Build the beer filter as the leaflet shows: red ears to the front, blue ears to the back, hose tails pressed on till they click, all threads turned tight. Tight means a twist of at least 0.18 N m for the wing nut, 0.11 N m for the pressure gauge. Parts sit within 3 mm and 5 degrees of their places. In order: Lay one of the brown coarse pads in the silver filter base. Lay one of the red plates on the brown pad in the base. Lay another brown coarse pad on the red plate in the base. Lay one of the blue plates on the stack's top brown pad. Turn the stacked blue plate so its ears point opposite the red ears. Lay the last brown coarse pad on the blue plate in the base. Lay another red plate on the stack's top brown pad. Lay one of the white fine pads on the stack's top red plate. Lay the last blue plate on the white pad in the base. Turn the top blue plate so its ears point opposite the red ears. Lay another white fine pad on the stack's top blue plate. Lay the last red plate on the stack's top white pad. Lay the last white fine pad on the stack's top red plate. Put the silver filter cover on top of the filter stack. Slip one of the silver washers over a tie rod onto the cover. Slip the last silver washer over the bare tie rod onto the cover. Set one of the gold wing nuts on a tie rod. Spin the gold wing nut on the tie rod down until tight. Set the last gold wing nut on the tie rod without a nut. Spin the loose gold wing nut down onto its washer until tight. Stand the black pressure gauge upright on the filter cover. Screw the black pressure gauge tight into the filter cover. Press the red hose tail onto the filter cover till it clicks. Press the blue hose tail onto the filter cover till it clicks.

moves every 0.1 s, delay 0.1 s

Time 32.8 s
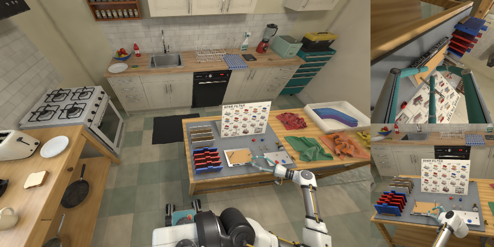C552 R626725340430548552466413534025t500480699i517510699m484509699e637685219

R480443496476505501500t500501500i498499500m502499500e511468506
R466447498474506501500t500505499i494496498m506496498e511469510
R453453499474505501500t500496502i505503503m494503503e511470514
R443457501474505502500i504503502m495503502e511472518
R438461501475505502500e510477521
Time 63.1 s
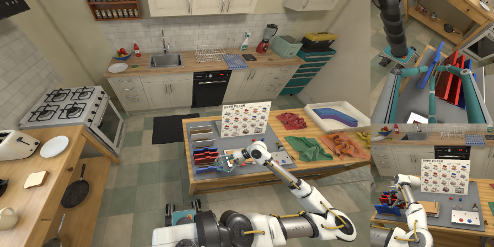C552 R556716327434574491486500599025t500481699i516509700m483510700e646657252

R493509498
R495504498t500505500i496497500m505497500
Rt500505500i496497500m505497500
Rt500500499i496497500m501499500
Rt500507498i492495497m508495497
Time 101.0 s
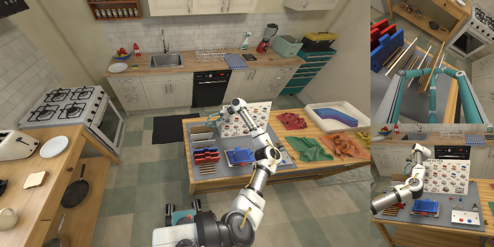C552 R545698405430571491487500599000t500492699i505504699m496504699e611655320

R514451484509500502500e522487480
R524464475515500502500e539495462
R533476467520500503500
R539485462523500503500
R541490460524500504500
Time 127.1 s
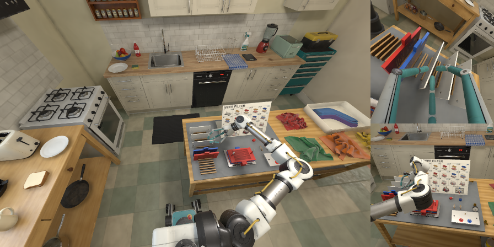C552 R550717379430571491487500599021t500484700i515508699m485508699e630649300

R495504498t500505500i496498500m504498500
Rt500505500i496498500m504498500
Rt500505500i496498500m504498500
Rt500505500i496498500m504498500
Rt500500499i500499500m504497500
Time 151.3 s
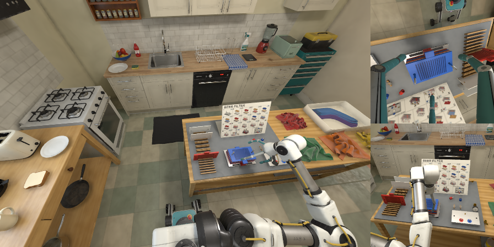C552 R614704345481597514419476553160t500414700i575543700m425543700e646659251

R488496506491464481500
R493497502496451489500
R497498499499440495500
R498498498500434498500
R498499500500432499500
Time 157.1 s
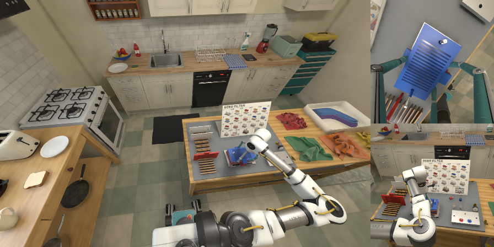C552 R610724348500600499513499401112t500422698i543532700m455532701e645655264

R499481497
R499473497
R499467497
R499464498
R499464499500502500500
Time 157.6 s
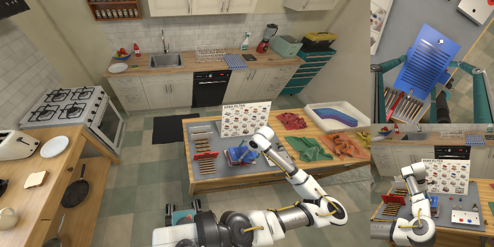C552 R610715348500600500513500401112t500420698i543530700m455530701e645655263

R498466500500508500500
R498470501500517500500
R498477504500532500500
R498485505500546500500
R498490507500558500500
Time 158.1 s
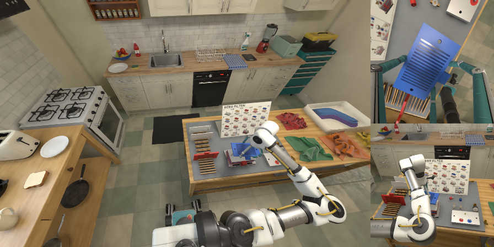C552 R610705349500600500486500401112t500420698i544530701m455530701e644654266

R498493507500564500500t500539502
R498494507500567500500
R498495507500568500500
R498495508500568500500
R498496508500568500500
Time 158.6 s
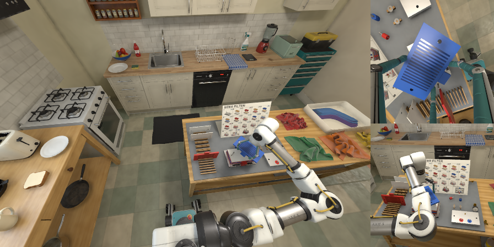C552 R610704352500600500415500447112t500420698i544530701m455530701e643653269

R498497508500567499500
R498498508500567499500
R498498508500567500500
R498498508500568500500e498497507
R498499508500567500500
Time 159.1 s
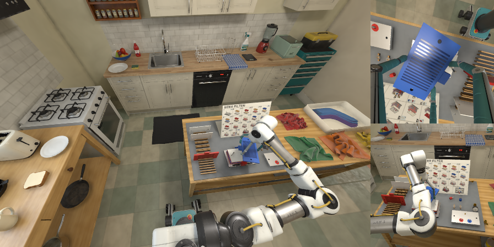C552 R609704356500600500406500533112t500420698i544530701m455530701e642653273

R498499508500566500500
R498500508500565500500
R498500507500563500500
R499500506500555500500
R499500505500544500500t501540502i497473497
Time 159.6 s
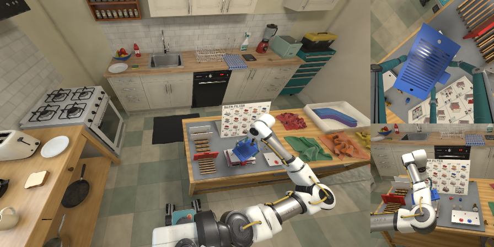C552 R609705359500600500463500593112t500420698i544530701m455530701e641654276

R499500503500528500500
R499500501500515500500
hold
hold
hold
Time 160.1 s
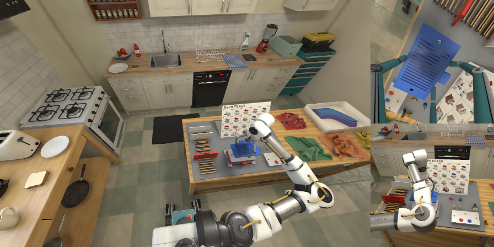C552 R609706361499600500487500599112t500420698i543530700m455530701e641654277

hold
hold
hold
R499498498500501500500
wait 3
R498502498
R499506498501499499500
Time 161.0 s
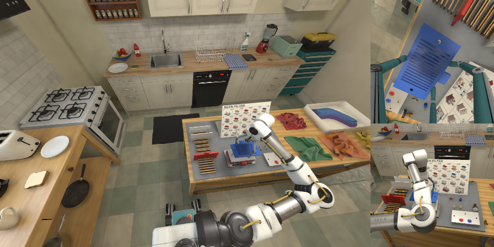C552 R609706360499600500488500599112t500420698i543530700m455530701e641654277

R499509498
R499510499502499500500t501541502i496473498m499477499
R498509499
R498507500
R498504499
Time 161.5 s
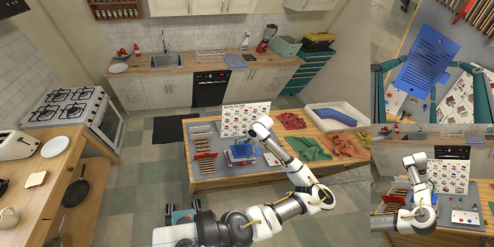C552 R609710360499600501487499599112t500420698i543530700m455530701e642654275

R498502498
R499500498
R500499497
R500499499
hold
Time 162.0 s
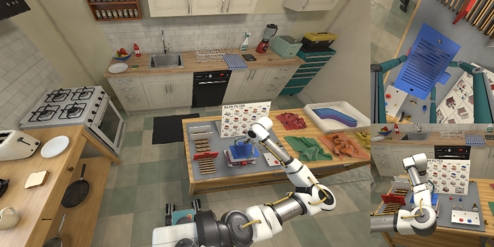C552 R609711360499600502487498599112t500420698i543530700m455530701e642655274

R499499500
hold
R498501499
R498502498
R499502498
hold
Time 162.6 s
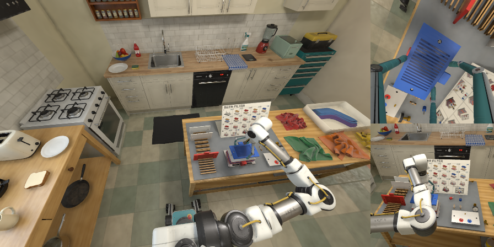C552 R609712360499600501487498599112t500420698i543530700m455530701e642655275

hold
hold
R499505499
R498510498
R498512498
R498509498500500499500
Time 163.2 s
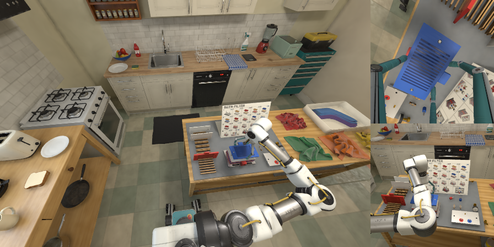C552 R609714360499600502487498599112t500420698i543530700m455530701e642655274

R499504499
R500502499
R500502499
R499504499
hold
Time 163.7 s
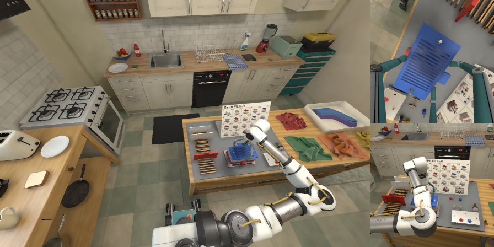C552 R609717360500600502487499599112t500420698i543530700m455530701e642655274

hold
hold
hold
R499501498
R499505498
R499511498
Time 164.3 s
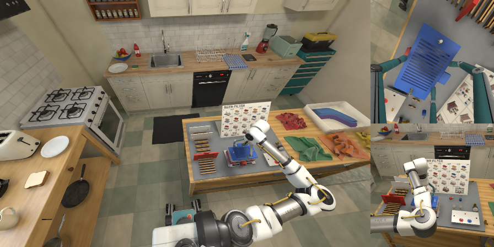C552 R609718360500600502487498599112t500420698i543530700m455530701e642656274

R499515499
R499516499
R499514499
R499510499
R499507498t501531503i493485499m504488500
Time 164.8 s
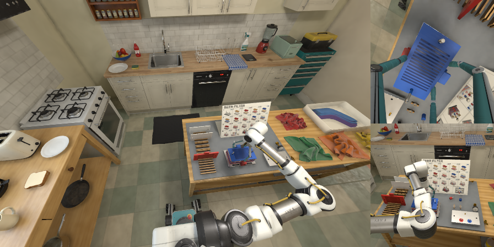C552 R609724360500600502487499599112t500420698i543530700m455530701e642656273

Rt500510502i499493500m500494500
R499502499t500499500i501500500m499500500
Rt500498500i502499500m498499500
Rt500498500i503500500m497500500
Rt500498500i503500500m497500500
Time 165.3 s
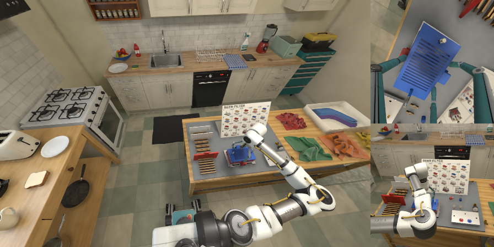C552 R609726360500600501487499599116t500417698i544532700m454532701e642656273

Rt500496500i509502500m492502500
Rt500493501i521507499m479508499
Rt500490501i530511498m469513497
Rt500493501i521509499m480509498
Rt500499501i509504500m493503499
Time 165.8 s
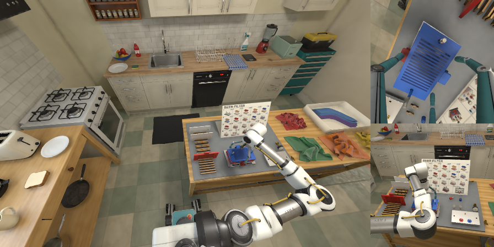C552 R609726360500600501487499599164t500406699i573542699m425544699e642656273

Rt500503501
Rt500504500i499499500
hold
Rt500501500
hold
Rt500501500
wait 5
R499493499
R499486499
R499473499t500501500
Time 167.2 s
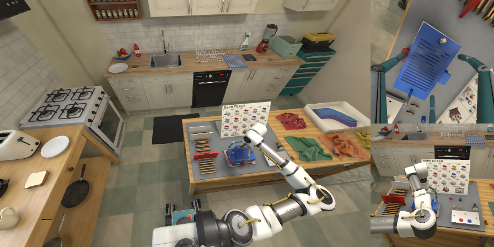C552 R609725360500600501487499599160t500411699i573542699m426543699e642656273

R498461498t500504500i497498500m503498500
R498452499t500509500i492496500m508495500
R496449501500500501500t500513500i489494500m511494500
R489455505500500503500t500513500i489494500m511494500
R482463510499500505500t500513500i489494500m511494500
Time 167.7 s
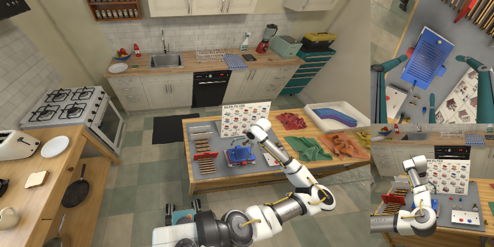C552 R608710361500600502487498599138t500423699i564537699m435538699e642655276

R473473516499499508500t500513500i489494500m511493500
R467481520498500510500t500513500i489494500m511493500
R463486523498500511500t500513500i489493500m511493500e489496529
R461488524498500511500t500513500i489493500m511494500
R461489524499500512500t500512500i490494500m511494500
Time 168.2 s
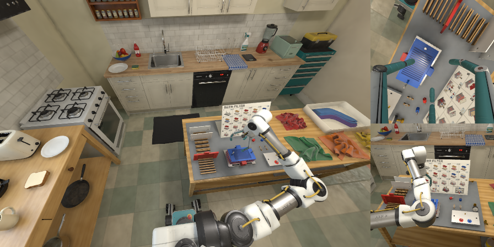C552 R597701367488599500487499599097t500444699i547527699m452527699e638653286

R461489524499500512500t500512500i490494500m511494500
R461490524499500512500t500512500i490494500m510494500
R462490524499500512500t500512500i490494500m510494500
R464493524499500513500t500512500i490494500m510494500
R466496523499500514500t500512500i490494500m510494500
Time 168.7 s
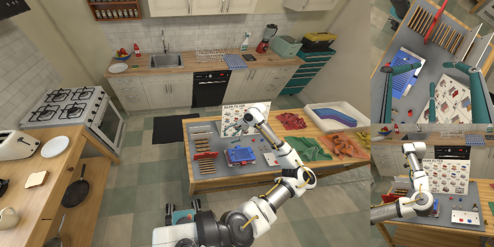C552 R581698377473596497487499599060t500463699i531518699m469518699e632653297

R469499522498500514500t500512500i490494500m510494500
R471502522498500515500t500512500i490494500m510494500
R472503522498500515500t500503499i495497499m504498499
R473504522499500515500t500512496i485491495m515491495
R473504521499500515500t500502500i498499500m502499500e487505518
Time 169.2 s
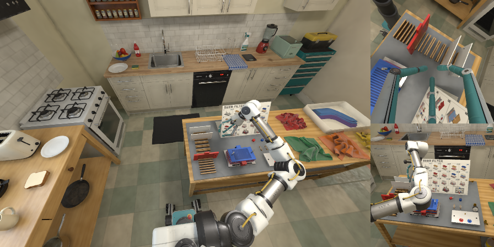C552 R569698385455589494487500599029t500479699i518510699m482510699e627655304

R472504521498500516500t500507499i492495498m508495498
R473504522498500516500t500495503i505503503m495503503
R473505522498500515500t500503499i495497499m505497499
R474510520499500514500t500497501i505503502m496503502
R475515517499500512500m497502501
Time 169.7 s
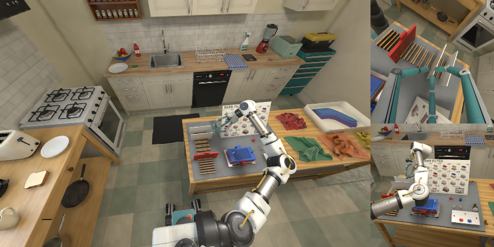C552 R557699394438578491487500599015t500484698i511506698m489506698e621658312

R478521511499500509500
R484526506499501506500t500499501
R489523502
R494517500
R497509499501500500500
